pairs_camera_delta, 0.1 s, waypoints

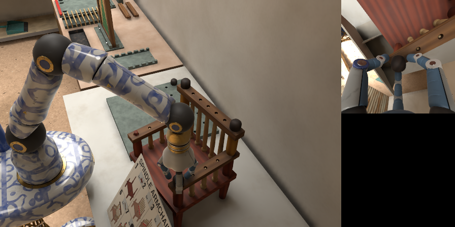R 22 196 941, 1 74 67, 88 32 -36, 45, tips 0 -31 147, 26 15 147, -26 16 147. Base. Camera 1064, -1 -73 -68

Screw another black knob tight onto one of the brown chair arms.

position x=+0 y=+0 z=+0 rotation rx=-0.4 ry=-35.8 rz=-32.8 grip=-6 thumb thumb_x=+0 thumb_y=+2 thumb_z=-1 index index_x=-2 index_y=-1 index_z=-1 middle middle_x=+3 middle_y=-1 middle_z=-1 | base forward=+0 left=+0 turn_left=+0.0
